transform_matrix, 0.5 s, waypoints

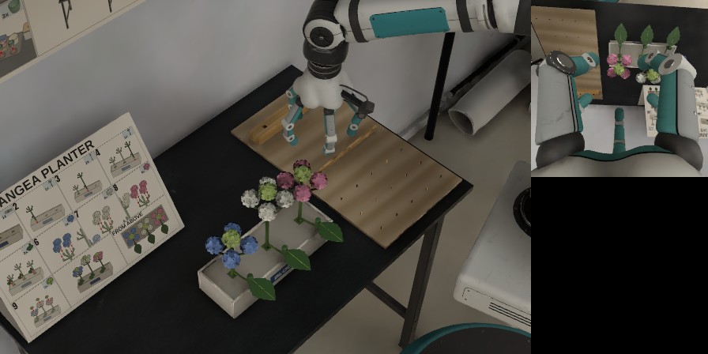R 504 97 381, 0 -1 -100, 92 39 0, 97, tips 0 -58 147, 51 -17 147, 34 46 147, -32 43 147, -55 -18 147. Base. Camera 37 1121 1545, 32 -56 -76, -87 -49 0
matrix: -0.395 0.919 0.005 0.504 0.919 0.395 -0.005 0.097 -0.006 0.002 -1.000 0.381; gripper: 0.097; thumb: 0.000 -0.058 0.147; index: 0.051 -0.017 0.147; middle: 0.034 0.046 0.147; ring: -0.032 0.043 0.147; little: -0.055 -0.018 0.147
base: 0.000 0.000 0.000

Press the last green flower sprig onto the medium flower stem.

matrix: -0.395 0.919 0.005 0.504 0.919 0.395 -0.005 0.098 -0.006 0.002 -1.000 0.381; gripper: 0.140; thumb: 0.000 -0.079 0.147; index: 0.076 -0.025 0.147; middle: 0.047 0.065 0.147; ring: -0.047 0.065 0.147; little: -0.076 -0.024 0.147
